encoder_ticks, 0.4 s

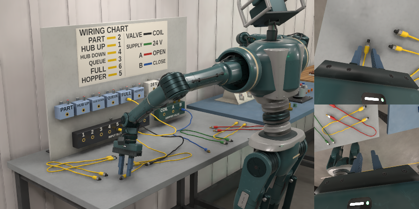R joints 109 75 -99 124 -69 105 -129, 300 -307 276, -26 0 -96, 1 -100 0, 27. L joints 78 84 -114 92 -109 61 -59, 323 572 23, -7 26 -96, 97 24 -1, 27. Torso joints 493. Base. Camera -848 1623 723, 66 -70 -26, -73 -68 -1
3283,2898,926,3464,1266,3238,582,27,2939,3009,747,3096,809,2748,1376,27,493,0,0,2048

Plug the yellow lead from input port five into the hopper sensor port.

3282,2896,926,3464,1265,3237,583,27,2924,2996,739,3080,814,2721,1384,27,493,0,0,2048
